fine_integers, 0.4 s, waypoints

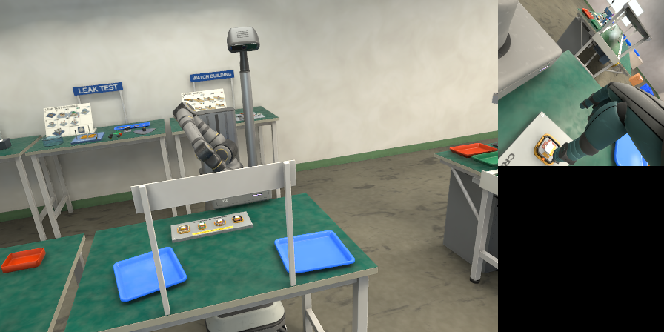R 285 -13 147, 1 0 -100, 1 100 0, 48, tips 13 -3 104, 13 78 107, 6 37 62. Base. Camera 1732 -243 777, -92 19 -34, 24 97 -9
28460,-1334,14731,142,31329,-11,4816,1284,-327,10441,1260,7795,10687,555,3704,6196,0,0,0

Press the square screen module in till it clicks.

28417,-1302,14994,132,31362,32,4832,1296,-364,10450,1261,8210,10527,556,3669,6134,6,5,-1
